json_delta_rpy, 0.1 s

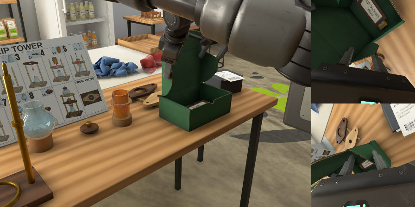R 566 -145 189, 42 21 -88, -45 -79 -40, 54. L 568 52 189, 42 -22 -88, -43 81 -40, 54. Base. Camera -74 674 476, 68 -60 -42, -66 -75 -1

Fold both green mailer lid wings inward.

{"right": {"position": {"x": 1.2, "y": 7.5, "z": -0.3}}, "left": {"position": {"x": 0.2, "y": -6.9, "z": -0.1}}}
